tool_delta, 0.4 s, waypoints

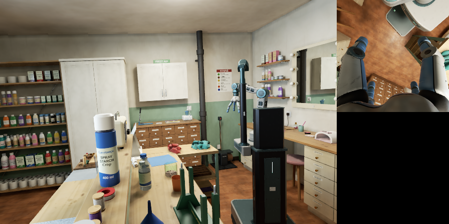R 720 240 2067, 0 100 0, -100 0 5, 160, tips 0 -93 158, 93 0 158, 0 93 158, -93 0 158. Base. Camera 564, -1 10 99, 100 6 0

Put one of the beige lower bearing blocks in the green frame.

R500500500 B609504540
